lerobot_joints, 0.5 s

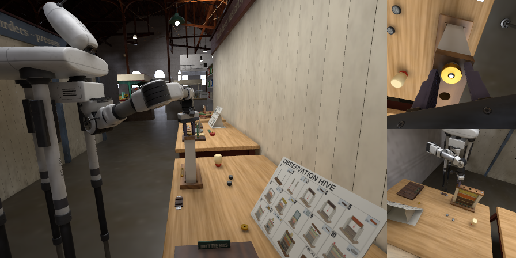R joints 37 108 -85 114 -71 81 141, 652 190 323, 2 11 -99, -90 -43 -6, 38. Torso joints 675. Base. Camera 635 -913 560, 4 98 -19, 100 -4 -3
{"j1.pos": 37.0, "j2.pos": 108.3, "j3.pos": -85.0, "j4.pos": 113.5, "j5.pos": -70.8, "j6.pos": 81.0, "j7.pos": 141.1, "grip.pos": 35, "t1.pos": 674.7, "forward.pos": 0.0, "left.pos": 0.0, "turn_left.pos": 0.0}

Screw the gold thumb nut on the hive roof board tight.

{"j1.pos": 36.4, "j2.pos": 102.0, "j3.pos": -81.1, "j4.pos": 113.7, "j5.pos": -75.3, "j6.pos": 86.6, "j7.pos": 83.1, "grip.pos": 35, "t1.pos": 674.6, "forward.pos": 0.1, "left.pos": 0.0, "turn_left.pos": 0.0}
